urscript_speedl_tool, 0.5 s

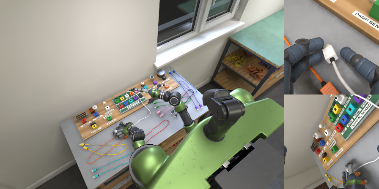R -10 971 732, -69 62 37, 63 77 -11, 126, tips 0 -75 145, 12 74 146, -12 74 146. L -208 1173 565, -79 59 14, 25 10 96, 24, tips 0 21 145, 12 -19 146, -12 -20 147. Base. Camera 1995, -1 79 61, 100 2 0

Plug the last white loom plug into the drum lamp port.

speedl(in_tool([0.000, 0.000, 0.000, 0.00, 0.00, 0.00]), a=5) # right
rq_move(0) # right
set_thumb([0.000, 0.000, 0.000]) # right
set_index([0.000, 0.000, 0.000]) # right
set_middle([0.000, 0.000, 0.000]) # right
speedl(in_tool([0.002, -0.005, -0.002, -0.05, -0.30, -0.21]), a=5) # left
rq_move(205) # left
set_thumb([0.000, 0.000, 0.000]) # left
set_index([0.000, 0.000, 0.000]) # left
set_middle([0.000, 0.000, 0.000]) # left
set_base([0.000, 0.000, 0.000])
